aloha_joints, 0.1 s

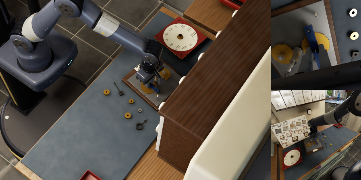R joints -18 44 72 0 64 27, 556 165 64, 0 0 -100, -16 -99 0, 15. Torso joints 504. Base. Camera 991 -561 1478, -28 41 -87, 81 59 1
[-0.319, 0.770, 1.249, 0.004, 1.121, 0.475, 0.14, 0.504, 0.000, 0.000, 0.000]

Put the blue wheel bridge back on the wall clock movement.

[-0.318, 0.770, 1.253, 0.003, 1.119, 0.474, 0.28, 0.504, 0.000, 0.000, 0.000]
